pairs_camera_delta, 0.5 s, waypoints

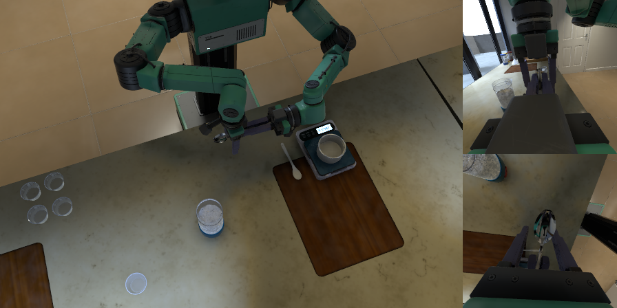R 0 -34 1316, -1 43 90, -38 -84 39, 48. L 27 -66 1272, -95 28 -13, -31 -86 41, 8. Camera 1363, 0 -42 -91

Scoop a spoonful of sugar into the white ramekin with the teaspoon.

R: position x=+3 y=-24 z=-46 rotation rx=+2.1 ry=-0.1 rz=+3.2 grip=-18 | L: position x=+0 y=+0 z=+0 rotation rx=-0.1 ry=+0.0 rz=-0.1 grip=-8
